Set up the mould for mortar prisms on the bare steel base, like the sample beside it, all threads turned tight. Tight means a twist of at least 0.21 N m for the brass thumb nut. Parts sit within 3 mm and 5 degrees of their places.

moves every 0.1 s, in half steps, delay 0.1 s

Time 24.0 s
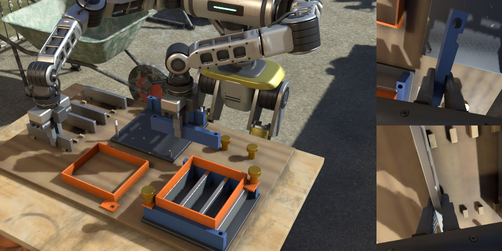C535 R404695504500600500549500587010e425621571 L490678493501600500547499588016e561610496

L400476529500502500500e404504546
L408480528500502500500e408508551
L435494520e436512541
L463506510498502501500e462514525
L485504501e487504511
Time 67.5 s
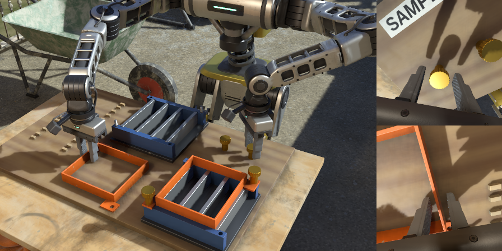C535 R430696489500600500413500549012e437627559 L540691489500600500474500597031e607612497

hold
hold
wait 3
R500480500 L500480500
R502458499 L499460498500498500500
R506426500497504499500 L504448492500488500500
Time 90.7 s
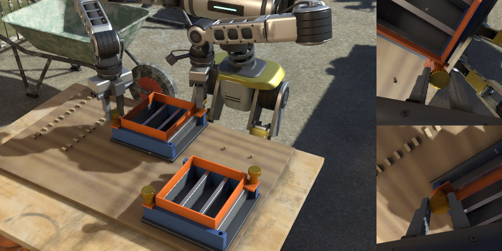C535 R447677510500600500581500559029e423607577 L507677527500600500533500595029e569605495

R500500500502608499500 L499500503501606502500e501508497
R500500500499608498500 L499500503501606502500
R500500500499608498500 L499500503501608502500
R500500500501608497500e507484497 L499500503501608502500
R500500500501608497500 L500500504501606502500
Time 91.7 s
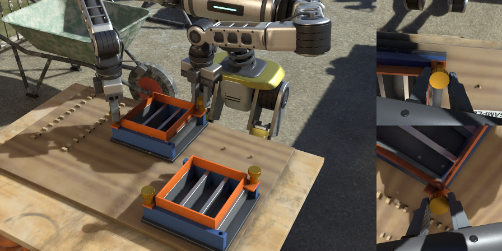C535 R447677510500600500519500402029e425601576 L507677527500600500572500431029e570611493

R500498500500608500500e512478498 L501498504501608502500
R500498500499608498500 L501498504501608502500
R500498500500600500500 L503498501502600499500e502502499
R500498500500562500500 L503498501502562499500
R500498500500524500500
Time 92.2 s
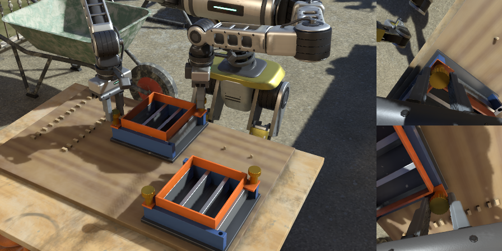C535 R447677510500600500428500430029e428596576 L507677527500600500483500401029e570614493

hold
hold
hold
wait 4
R500496500500500500511 L503498501502500499511
hold
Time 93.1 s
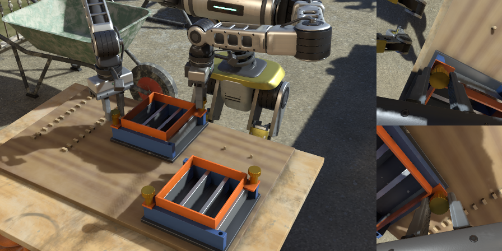C535 R447677510500600500421500438031e428596576 L507677527500600500474500404029e570614493

hold
R500502500
R500502500500474500500 L500500500500476500500
R500502500500432500500 L500500500500434500500
R500500500500404500500 L500500500499404498500
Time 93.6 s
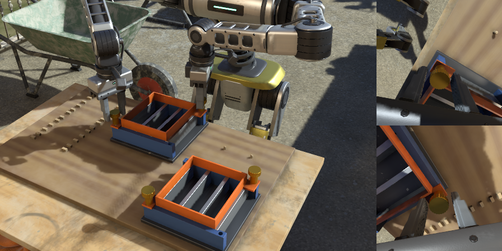C535 R447676510500600499431500428040e428596576 L507677527500600501487501401040e570613493

R500500500500394500500 L500500500499394498500
R500500500500392500500 L500500500500394500500e499486503
R500500500500392500500 L500500500500394500500
R500500500498390501500 L498500501500392500500
R500500500498390501500 L500502500502392499500
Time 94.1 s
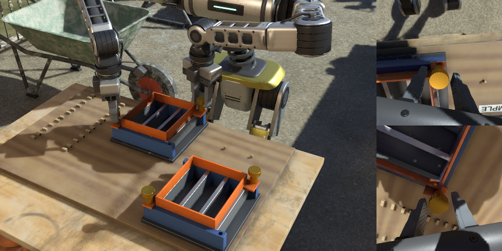C535 R447676510501600500523500403040e425601576 L507677527500600500575500434040e570611493

R500500500500392500500e496508501 L500500500502394499500e501486504
R500500500501392502500 L500500500500394500500
R500500500498392501500 L500498500500394500500
R500500500500392500500 L500500500500394500500
R500500500500392500500 L500500500500394500500
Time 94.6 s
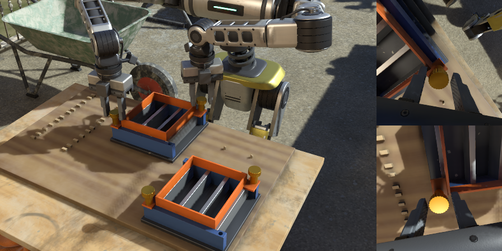C535 R446676510501600499595499468040e424605577 L507677527500600501596500527040e570608494

R500500500500392500500 L500500500500394500500e499488503
R500500500500392500500 L500500500500392500500
R500500500498392501500 L500500500502392499500
R500502500498392501500e496506501 L500500500502394499500e498480507
R500500500500392500500 L500500500500394500500
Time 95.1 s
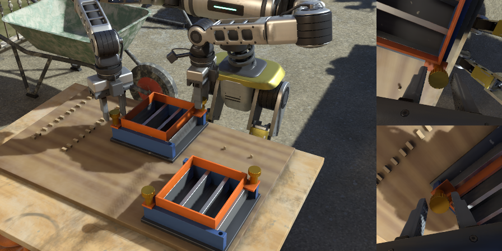C535 R447676510501600499577500563040e422608577 L507677527500600501529499596040e570606494

R500500500500392500500 L501500502499394498500
R500500500500392500500 L500500500499394498500
R500500500500390500500 L499500498500392500500
R500500500500390500500e500502500 L500498500500392500500
R500500500498392501500 L500498500500394500500
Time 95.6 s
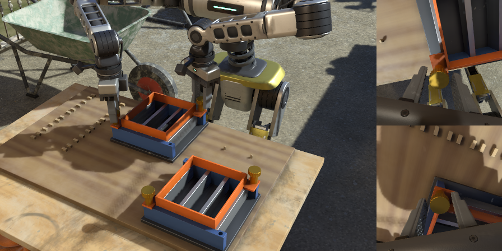C535 R447676510501600500487500599040e422611577 L507677527500600500435500576040e569601496

R500500500498392501500 L500500500500394500500e496480508
R500500500501392502500 L500500500502394499500
R500500500501392502500 L500500500502394499500
R502500499500416500500 L500500500500416500500
R500500500500458500500 L500500500500460500500
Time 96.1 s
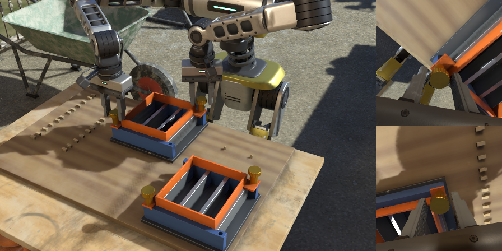C535 R447676510500600500410501543040e421613577 L507677527500600501401500489040e568597498

L500500500500490500500
R500500500
R500500500500502500460 L500500500500500500460
hold
hold
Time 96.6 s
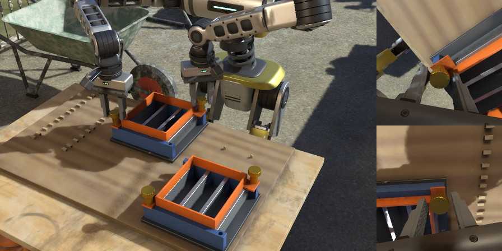C535 R447676510500600500406500534040e421613578 L507677527500600501402500479029e568596498

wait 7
R500502500
hold
hold
R500502500500544500500 L500500500500546500500
R500502500500590500500 L500500500500590500500e500512496
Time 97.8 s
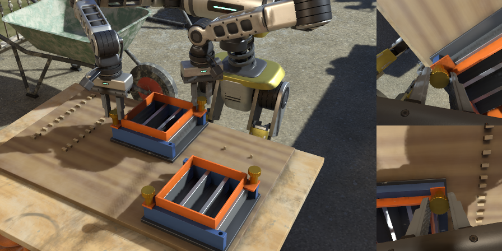C535 R447676510500600500407501537029e421613578 L507677527500600501402500483029e568596498

R502502499500608500500e504486499 L500500500500606500500
R502502499500608500500 L500500500498606501500
R502502499499608498500 L500500500498606501500
R502502499499608498500 L500500500500606500500
R502502499499608498500 L500500500500608500500
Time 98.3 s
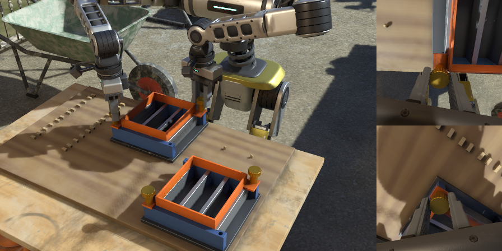C535 R446676510500600500481500598029e422611578 L507677527500600500431500572029e569600496

R502502499499608498500e504490499 L500500500501608502500e502512495
R502502499499608498500 L501500502501606502500
R504502499499608498500 L499500503501606502500
R501502497499608498500 L499500503501608502500
R501502497499608498500e506486498 L499500503501608502500
